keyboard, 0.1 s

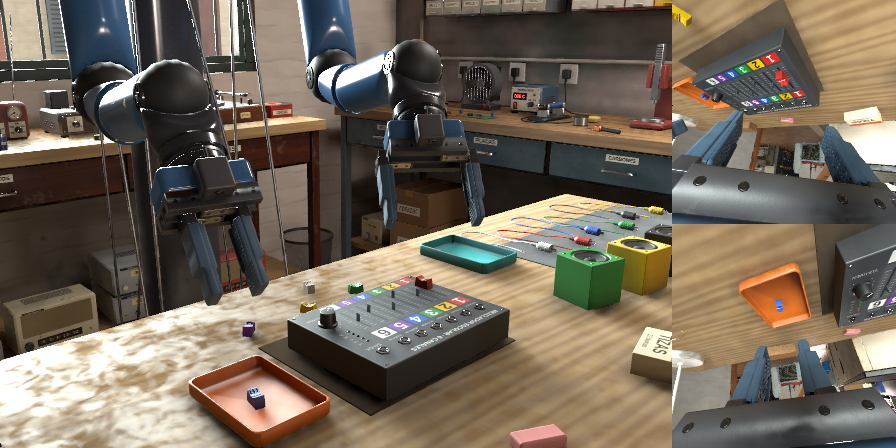R -96 220 568, 35 73 -58, 86 0 51, 34. L 116 201 744, 5 73 -68, 100 0 7, 94. Base. Camera 331, 0 27 96, 100 1 0

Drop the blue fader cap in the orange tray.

esc
